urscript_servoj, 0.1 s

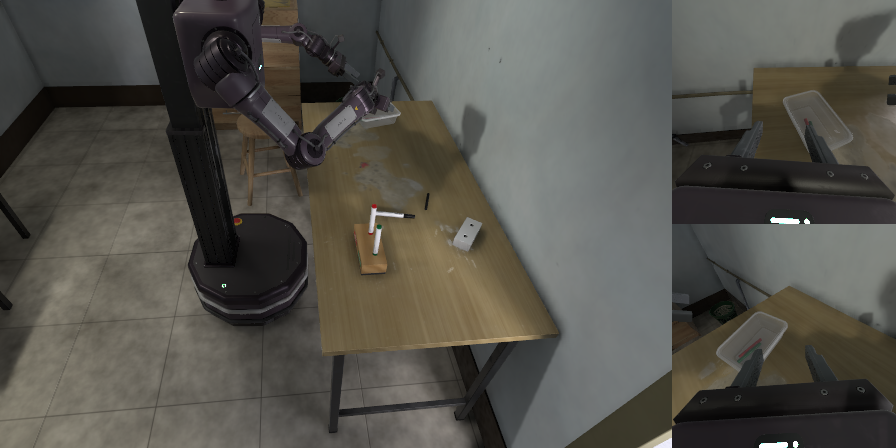R joints 39 8 -58 84 -28 -35 -134, 551 195 866, 48 67 -57, 81 -59 0, 60. L joints -43 45 34 118 -33 -15 -124, 463 424 865, 81 -9 -57, -11 -99 0, 60. Torso joints 690. Base. Camera 304 -1182 1614, 5 71 -71, 100 -3 3
servoj([0.6777, 0.1332, -1.0086, 1.4679, -0.4920, -0.6183, -2.3370]) # right
rq_move(117) # right
servoj([-0.7435, 0.7772, 0.5955, 2.0656, -0.5832, -0.2593, -2.1693]) # left
rq_move(115) # left
set_torso([0.690])
set_base([0.000, 0.000, 0.0000])

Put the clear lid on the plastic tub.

halt
